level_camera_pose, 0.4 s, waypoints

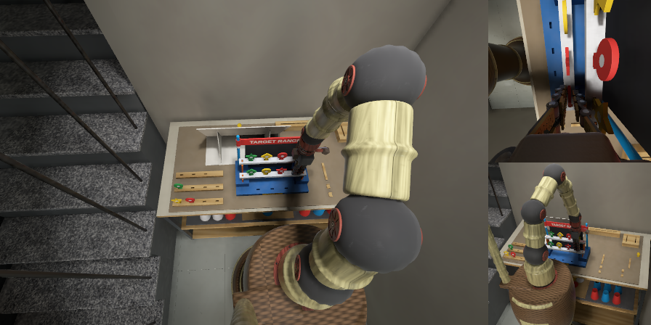R 244 891 452, 0 100 0, -4 0 100, 13. Base. Camera 1036, 0 88 48, 100 0 0
R561723363500600500496500600013 B500500500

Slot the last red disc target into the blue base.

R560711363500600500496500600013
